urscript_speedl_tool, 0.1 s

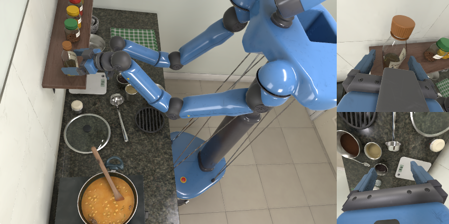R -77 1143 944, 0 100 0, -87 0 -49, 94. L -235 839 729, -88 42 23, 25 0 97, 94. Camera 2202, 15 83 53, 98 -18 0

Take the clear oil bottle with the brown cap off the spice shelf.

speedl(in_tool([0.000, 0.000, 0.000, 0.00, 0.00, 0.00]), a=5) # right
rq_move(0) # right
speedl(in_tool([0.024, -0.008, 0.056, 0.00, 0.00, 0.00]), a=5) # left
rq_move(16) # left
